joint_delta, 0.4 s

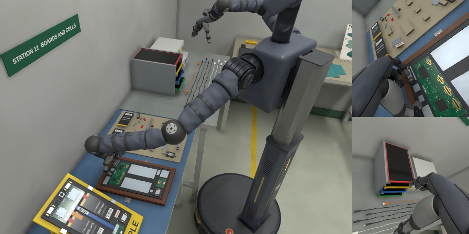R joints 109 27 -85 110 -106 93 -98, 502 -42 429, 0 0 -100, 100 0 0, 96, tips 15 -12 123, 21 106 124, 4 106 125, -13 107 122, -28 104 102. L joints 7 59 9 42 87 -85 -106, 344 654 33, -6 10 -99, -55 82 12, 41, tips 15 -7 119, 15 -82 117, 6 -43 74, -10 -40 66, -22 -39 59. Torso joints 739. Base. Camera -428 1019 957, 57 -55 -61, -67 -74 5

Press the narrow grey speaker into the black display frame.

L562482456425464516465505t500500500i499489505m500500500r500501499l500500500 T499 B500500500
